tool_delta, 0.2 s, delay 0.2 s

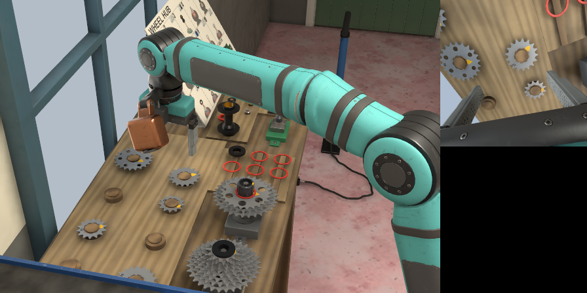R -114 786 1143, 0 100 0, 92 0 -39, 102. Base. Camera 896, 0 57 82, 100 0 0

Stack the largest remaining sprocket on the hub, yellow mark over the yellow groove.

R528407544501500486499 B500500500
